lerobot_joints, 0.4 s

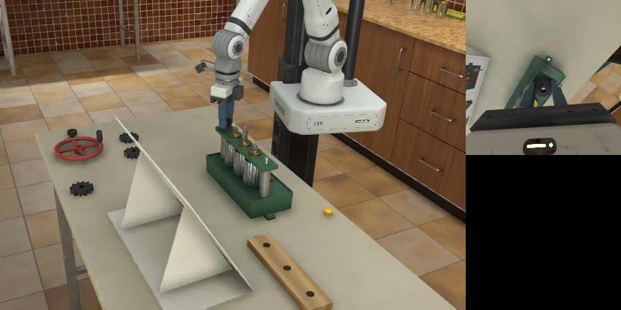R joints 57 22 116 0 42 -109, 313 -384 163, 0 0 -100, -79 61 0, 31. Torso joints 510. Base. Camera 1653 -665 776, -86 20 -47, 20 98 4
{"j1.pos": 56.6, "j2.pos": 22.0, "j3.pos": 116.1, "j4.pos": 0.2, "j5.pos": 41.9, "j6.pos": -109.4, "grip.pos": 28, "t1.pos": 509.9, "forward.pos": 0.0, "left.pos": 0.0, "turn_left.pos": 0.0}

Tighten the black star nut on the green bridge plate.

{"j1.pos": 56.5, "j2.pos": 22.0, "j3.pos": 116.3, "j4.pos": 0.2, "j5.pos": 41.7, "j6.pos": -57.9, "grip.pos": 0, "t1.pos": 509.9, "forward.pos": 0.0, "left.pos": 0.0, "turn_left.pos": 0.0}
